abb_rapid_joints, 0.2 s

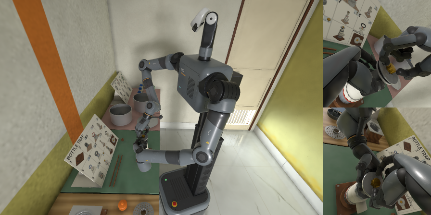R joints 54 61 -112 124 -10 -49 97, 372 -77 205, 0 -1 -100, 87 50 -1, 18, tips 17 22 108, 26 71 109, 6 44 74, -13 41 65. L joints 12 19 -41 74 109 -54 -9, 370 -75 164, -63 -76 -17, -78 60 20, 11, tips 17 -27 123, 25 -64 125, 6 -45 63, -14 -43 57. Torso joints 877. Base. Camera 501 663 930, -28 -79 -54, -95 30 4
T_ROB_R: MoveAbsJ [53.8,60.7,-112.4,124.5,-10.0,-49.1,96.5], vmax, fine, tool0;
T_ROB_R: g_MoveTo 18.2;
T_ROB_R: Set_thumb [16.8,22.4,107.8];
T_ROB_R: Set_index [26.1,70.5,109.2];
T_ROB_R: Set_middle [5.6,43.7,74.0];
T_ROB_R: Set_ring [-13.2,40.8,65.3];
T_ROB_L: MoveAbsJ [12.4,19.3,-41.0,73.9,109.0,-54.1,-9.0], vmax, fine, tool0;
T_ROB_L: g_MoveTo 11.3;
T_ROB_L: Set_thumb [16.5,-26.7,123.1];
T_ROB_L: Set_index [25.1,-64.2,124.5];
T_ROB_L: Set_middle [5.6,-44.9,63.0];
T_ROB_L: Set_ring [-13.6,-43.3,56.5];
Set_torso [877.0];
Set_base [0.0,0.0,0.0];

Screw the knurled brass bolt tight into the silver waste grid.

T_ROB_R: MoveAbsJ [62.2,63.2,-117.9,120.2,-11.3,-25.7,83.4], vmax, fine, tool0;
T_ROB_R: g_MoveTo 18.1;
T_ROB_R: Set_thumb [16.9,22.5,107.9];
T_ROB_R: Set_index [26.4,71.1,109.1];
T_ROB_R: Set_middle [5.6,43.8,74.2];
T_ROB_R: Set_ring [-13.2,40.0,66.7];
T_ROB_L: MoveAbsJ [12.4,19.4,-40.9,73.9,109.0,-54.2,-9.0], vmax, fine, tool0;
T_ROB_L: g_MoveTo 0.0;
T_ROB_L: Set_thumb [21.8,-54.7,113.0];
T_ROB_L: Set_index [23.1,-36.2,111.6];
T_ROB_L: Set_middle [5.6,-44.4,63.7];
T_ROB_L: Set_ring [-13.5,-43.4,56.6];
Set_base [0.0,-0.3,0.0];
